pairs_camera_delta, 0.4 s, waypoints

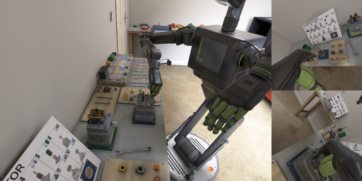R 99 18 905, -27 84 48, 29 54 -79, 6, tips 14 32 124, 16 62 125, 7 45 63, -10 42 56, -22 42 51. L 253 78 451, -2 83 56, 90 -23 36, 96, tips 15 12 123, 21 -106 124, 4 -106 125, -13 -107 122, -28 -104 102. Base. Camera 652, 2 -83 -56

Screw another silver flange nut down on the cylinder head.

R: position x=-3 y=+1 z=+0 rotation rx=+0.7 ry=-29.8 rz=-20.8 grip=-1 thumb thumb_x=+0 thumb_y=+0 thumb_z=+0 index index_x=+0 index_y=+0 index_z=+0 middle middle_x=+0 middle_y=-1 middle_z=+1 ring ring_x=+0 ring_y=-1 ring_z=+1 little little_x=+1 little_y=-1 little_z=+1 | L: position x=+0 y=+1 z=+0 rotation rx=-0.1 ry=+0.0 rz=+0.0 | base forward=+1 left=+0 turn_left=+0.0
